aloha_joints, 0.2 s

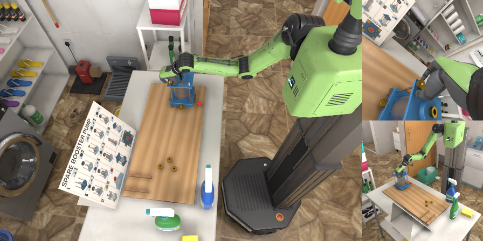R joints 14 24 96 -79 16, 537 -374 208, -8 -23 -97, 94 -35 0, 18, tips 15 24 124, 15 69 126, 7 44 74, -10 40 66. Torso joints 909. Base. Camera 480 484 1169, 1 -54 -84, -100 7 -7
[0.248, 0.420, 1.684, -1.387, 0.281, 0.19, 0.015, 0.024, 0.124, 0.015, 0.069, 0.126, 0.007, 0.044, 0.074, -0.010, 0.040, 0.066, 0.909, 0.000, 0.000, 0.000]

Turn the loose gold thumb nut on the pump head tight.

[0.248, 0.420, 1.683, -1.387, 0.283, 0.00, 0.015, 0.031, 0.124, 0.016, 0.062, 0.125, 0.007, 0.044, 0.074, -0.010, 0.040, 0.065, 0.909, 0.000, 0.000, 0.000]
